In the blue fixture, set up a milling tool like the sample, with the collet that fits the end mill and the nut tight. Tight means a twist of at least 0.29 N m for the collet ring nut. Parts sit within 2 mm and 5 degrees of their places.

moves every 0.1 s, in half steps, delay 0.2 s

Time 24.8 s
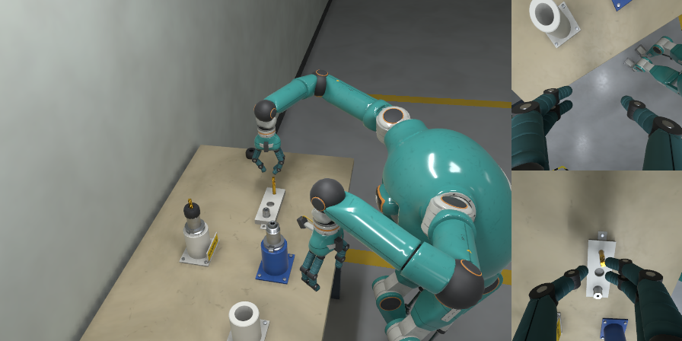C537 R494758592500600500599500487023t500479646i512520647m488520647e544706648 L525723440500600500577500564070t500544646i512457647m488457647e583690399

hold
hold
R504508496t500506500i500495500m500495500
R508518494
R508536494t500506500i500495500m500494500e500506502
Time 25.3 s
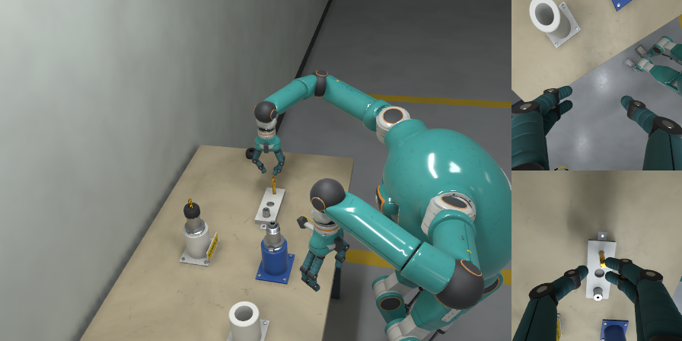C537 R494759592500600500599500487023t500479646i512520647m488519647e544707648 L525723440500600500577500564070t500544646i512457647m488457647e583690399

R508546496t500506500i500495500m500494500e500510502
R504538498t500506500i500495500m500494500e500512502
R502524498t500506500i500495500m500494500
R500514498t500506500i500495500m500494500
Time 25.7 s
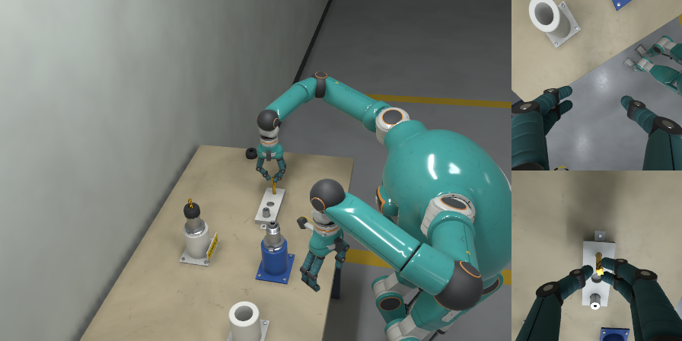C537 R496767591500600500599500486008t500487646i512513647m488512647e544709649 L525723440500600500577500564070t500544646i512457647m488457647e582691399

R500508500t500501500i500499500m500494500
Rt500503498i500498499m500497498
Rt500504498
Rt500506498i500496499m500497498
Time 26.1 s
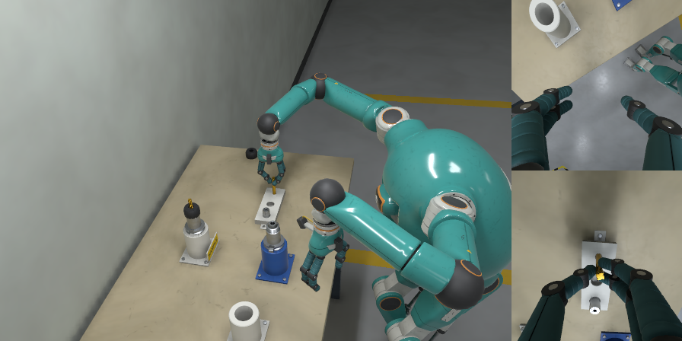C537 R496769591500600500599500487001t500491646i512510647m488507648e544710649 L525723440500600500577500564070t500544646i512457647m488457647e583690399

hold
hold
hold
R500486500
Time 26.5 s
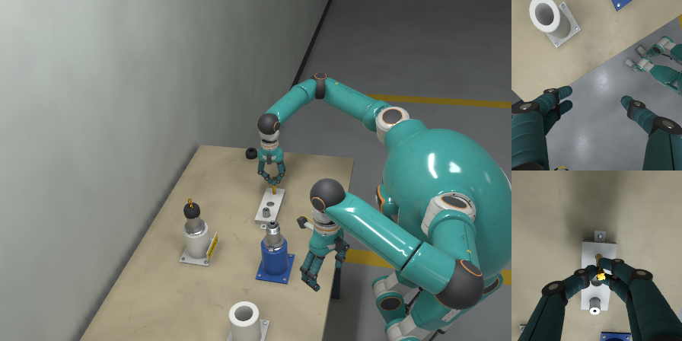C537 R496769591500600500599500487000t500493646i512510647m488507646e544710649 L525723440500600500577500564070t500544646i512457647m488457647e583690399

R500468498
R500448484500496500500
R499436466500494500500
R499428442500492500500
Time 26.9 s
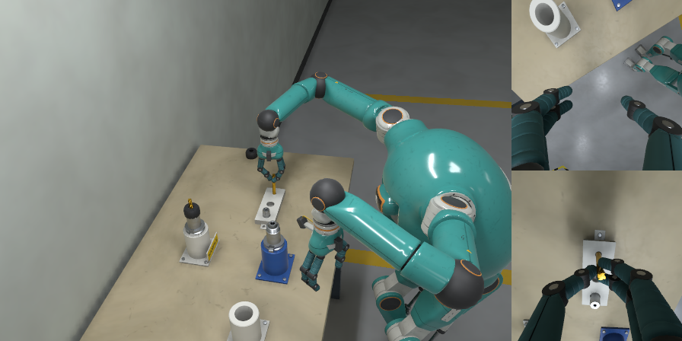C537 R496765590500600500599500487000t500493646i512510647m488507646e544709649 L525723440500600500577500564070t500544646i512457647m488457647e583690399

R498428424500490500500
R498432412500490500500e453470435
R498436408500490500500
R498440408500490500500
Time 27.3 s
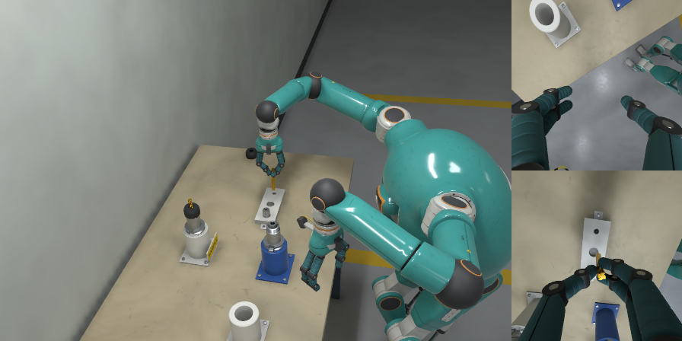C537 R496749577500600500600500494000t500493646i512510647m488507646e537705641 L525723440500600500577500564070t500544646i512457647m488457647e583690399

R498442408500490500500
R498444406500490500500e470458415 Le500500500
R498446404500490500500e482444412
R498448404500490500500e486450408
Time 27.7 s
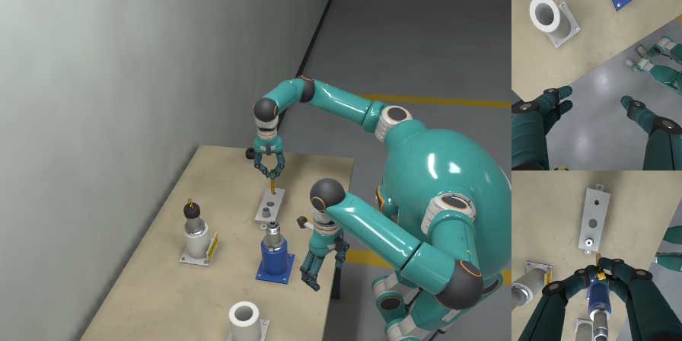C537 R495736556500600500600500502000t500493646i512510647m488506646e527699624 L525723440500600500577500564070t500544646i512457647m488457647e582690399

R498450402500488500500e492456404
R498452402498488500500e498458402
R498456400498490500500e502470398
R498460400500490502500e508476392
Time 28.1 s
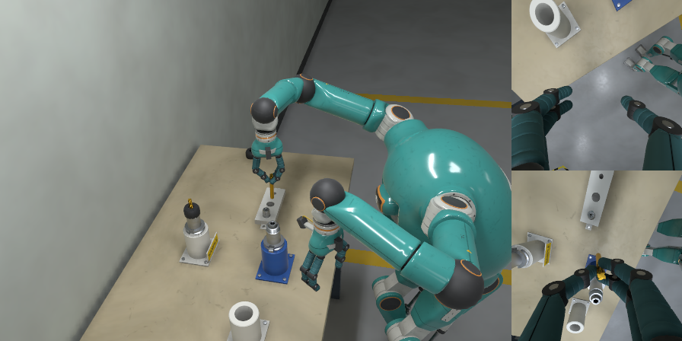C537 R495725535501600501599499510000t500493646i512510647m488506646e524687603 L525723440500600500577500564070t500544646i512457647m488457647e583690399

R500470400500490502500e512486390
R500484414500492502500e516494410
R499504434498494502500e513500434
R497520464e501510466
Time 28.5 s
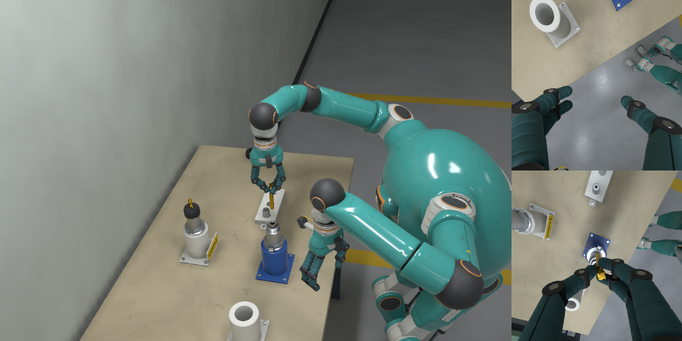C537 R495717513501600501598499518000t500493646i512510647m488506646e526682579 L525723440500600500577500564070t500544646i512457647m488457647e582690399

R500522486
R500516498500500500500
hold
R500502500
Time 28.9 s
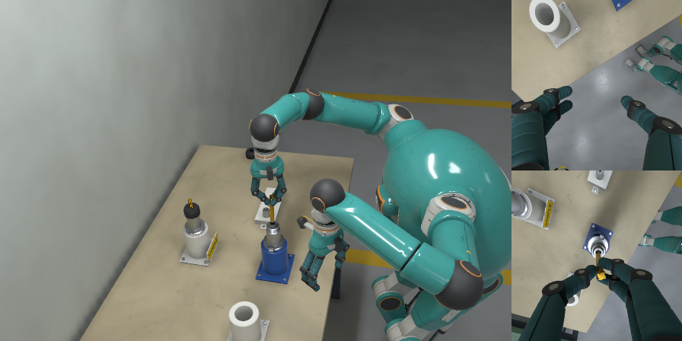C537 R495721506500600500598500519000t500493646i512510647m488506646e527684570 L525723440500600500577500564070t500544646i512457647m488457647e582690399

hold
hold
hold
R498504500502500498500
R498510498506500494500
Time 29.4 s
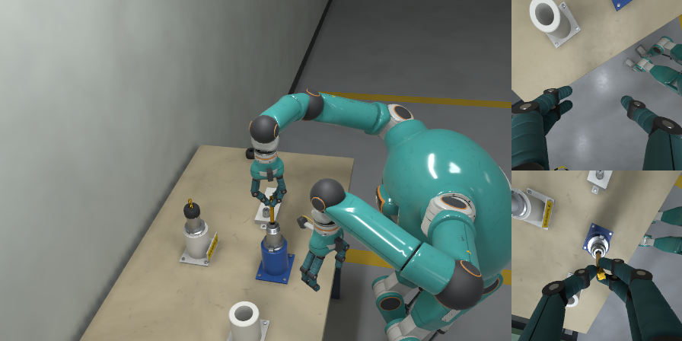C537 R495721506500600500598500519000t500493646i512510647m488506646e526684570 L525723440500600500577500564070t500544646i512457647m488457647e582690399

R498514498
R498512498
R500512500
R502514500
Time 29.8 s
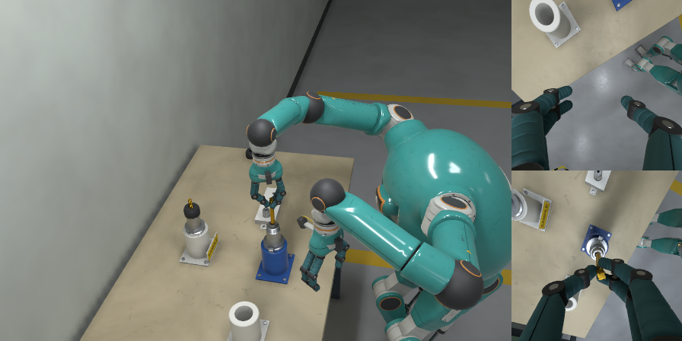C537 R494723506503600503598496519000t500493646i512510647m488506646e527685568 L525723440500600500577500564070t500544646i512457647m488457647e582690399

R500522500
R498530500
R500534500
R500534500
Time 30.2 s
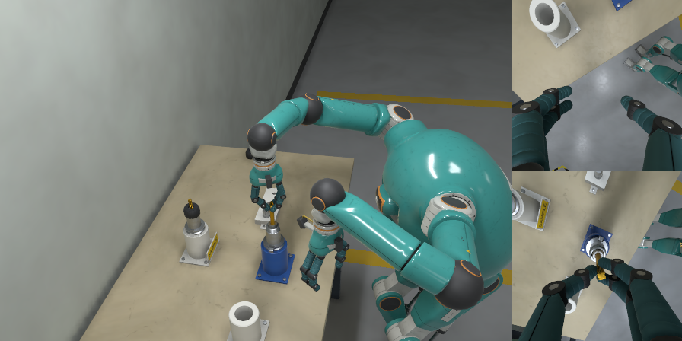C537 R494727506503600503598497519000t500493646i512510647m488506646e525687569 L525723440500600500577500564070t500544646i512457647m488457647e582690399

R500530502
R500526500
R500520500e498502504
R500512500
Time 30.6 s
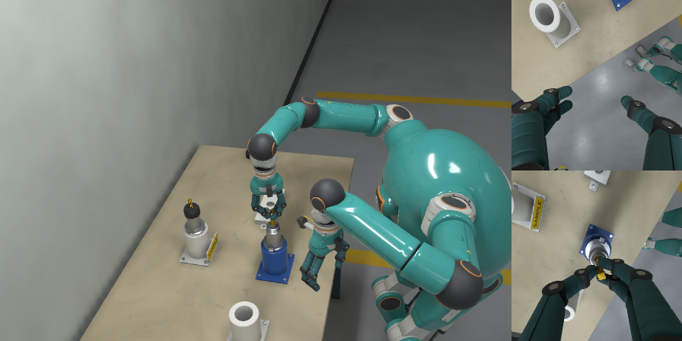C537 R494734506503600503598497519000t500493646i512510647m488506646e523691571 L525723440500600500577500564070t500544646i512457647m488457647e582690399

R500504500
hold
hold
R500500500t500501499i500499499m500501500
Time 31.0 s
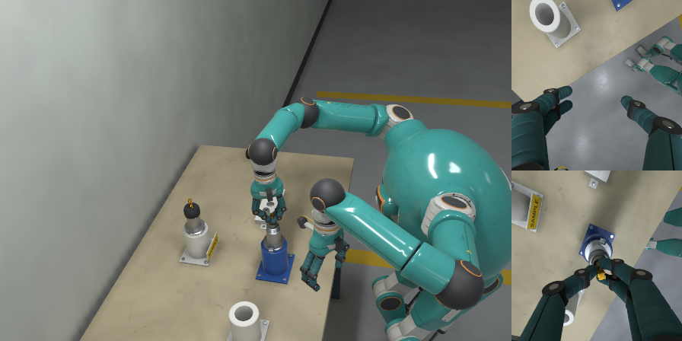C537 R494737506503600503598497519000t500493646i512510647m488506646e523692571 L525723440500600500577500564070t500544646i512457647m488457647e583690399

R500496500t500486501i500512501m500515502
R500484500500502500500t500470500i500521500m500526501
R502472500500504500500t500467500i500525500m500531500
R500466506500506500500i500522499m500524499
R496466520500508500500
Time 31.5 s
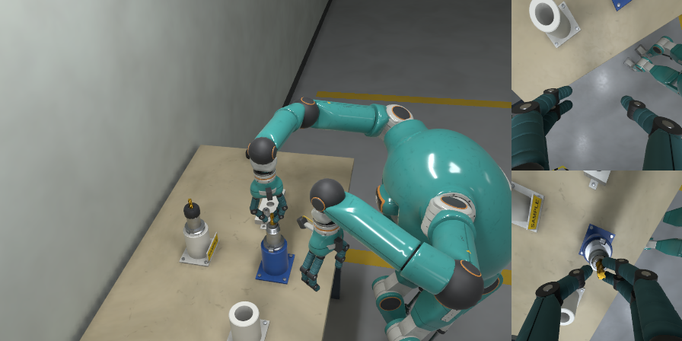C537 R494736506503600503598497519023t500479647i512520648m488519648e523691571 L525723440500600500577500564070t500544646i512457647m488457647e583690399

R493480548500510502500m500506499
R492496576500512502500
R488508594500514500500e490500592
R488514602500516500500e496500598
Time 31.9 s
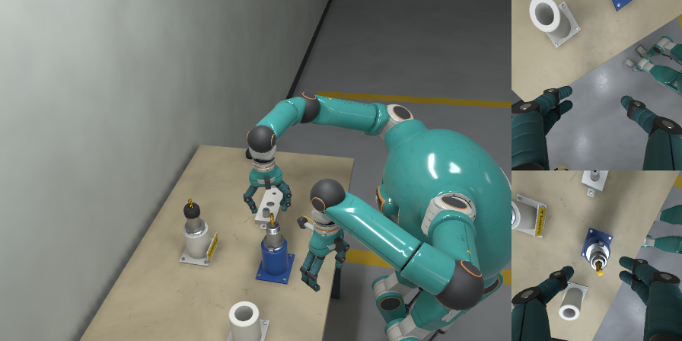C537 R494729511502600503599497513067t500457646i512541647m488542647e524688575 L525723440500600500577500564070t500544646i512457647m488457647e583690399

R488518604500516500500e502508602
R488520604500516498500e508510596
R488520604500516500500
R488522604500516500500
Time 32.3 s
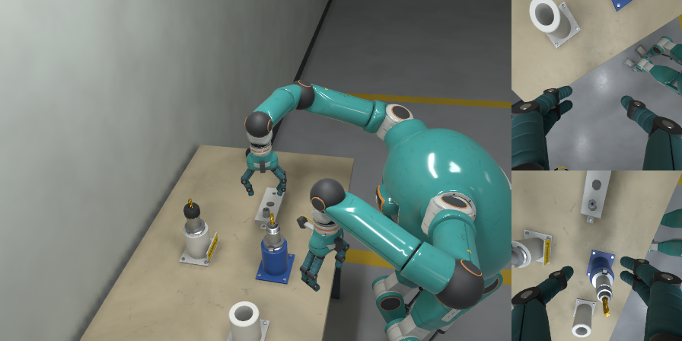C537 R491732533502600502600498501068t500457646i512542647m488542646e523689597 L525723440500600500577500564070t500544646i512457647m488457647e583690399

R490522602500516500500
R488522602502516500500
R488524604502516500500e532510573
R490526602500516500500e536506569
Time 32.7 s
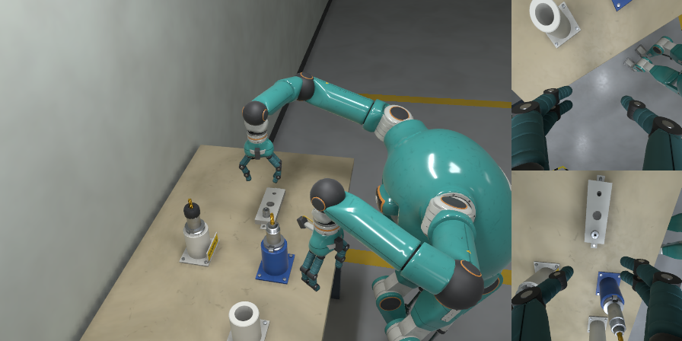C537 R488737556502600501599498489068t500457646i512542647m488542646e527692618 L525723440500600500577500564070t500544646i512457647m488457647e583690399

R488526602500516500500
R488526604500516500500
R488526602500516500500
R490528600500516500500
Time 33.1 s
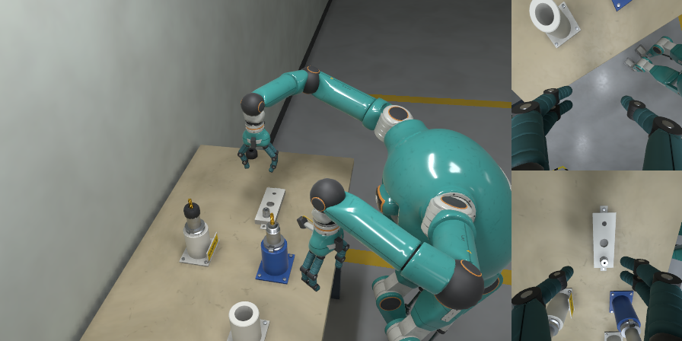C537 R486742578502600501597499477068t500457646i512542647m488542646e534695633 L525723440500600500577500564070t500544646i512457647m488457647e583690399

R488528602502516500500
R488528604502516502500e537508539
R490530600500516502500e539506537
R490532600500516502500e531506529
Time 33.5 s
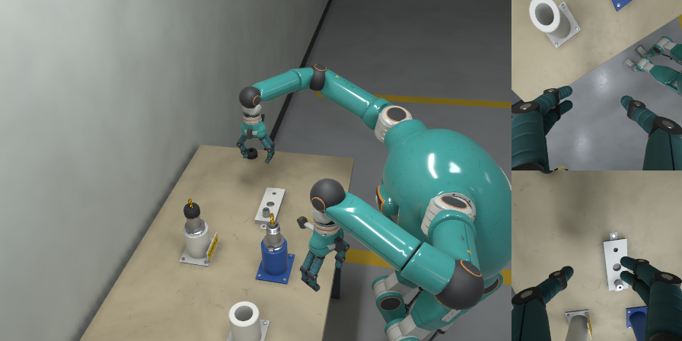C537 R483748601502600501594498465068t500457646i512542647m488542646e542699645 L525723440500600500577500564070t500544646i512457647m488457647e583690399

R488532600500516500500
R488534600500516500500
R490536600502516502500
R490538598502516502500
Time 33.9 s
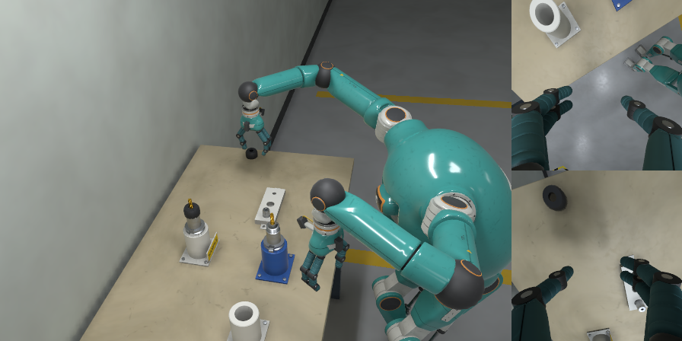C537 R481755623501600500589499454068t500457646i512542647m488542646e549700651 L525723440500600500577500564070t500544646i512457647m488457647e583690399

R490540598500516502500
R490542594500516500500
R492548580502514500500
R493550564502510502500
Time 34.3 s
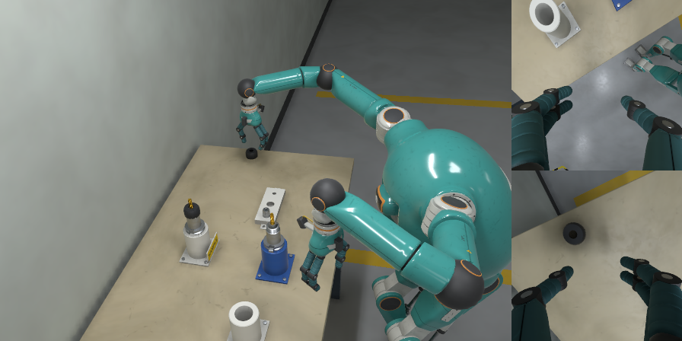C537 R478764645501600500582499443068t500457646i512542647m488542646e552704654 L525723440500600500577500564070t500544646i512457647m488457647e583690399

R497540538
R498528514
R498516502e496498498
hold
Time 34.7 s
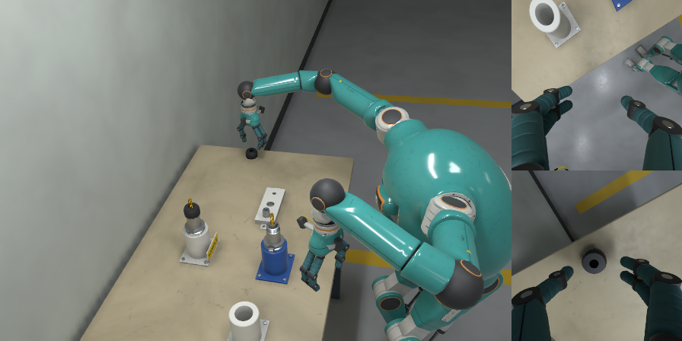C537 R477774659500600500578500437068t500457646i512542647m488542646e551709655 L525723440500600500577500564070t500544646i512457647m488457647e583690399

R500500498
hold
hold
hold
